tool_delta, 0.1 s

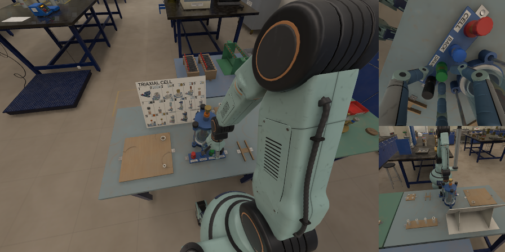R 128 663 291, -1 100 -1, -25 1 97, 39, tips 0 -27 146, 24 14 146, -24 14 146. Base. Camera 718, 0 82 57, 100 0 0

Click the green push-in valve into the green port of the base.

R500500489t500500500i500501499m500500499
